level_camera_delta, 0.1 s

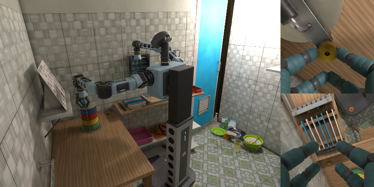R -38 367 1573, 0 100 0, 8 0 -100, 22, tips 19 -19 131, 19 19 131, -19 19 131, -19 -19 131. L -472 562 1204, 0 100 0, 90 0 -43, 20, tips 18 18 129, 19 -18 130, -19 -4 126, -19 6 126. Base. Camera 817, -2 37 93, 100 5 0

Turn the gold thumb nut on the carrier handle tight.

R501500500500500500501t500499500i500500500m500499500r500500500 L493499507500556500485t500476489i500538476m500522485r500478485 B500500500
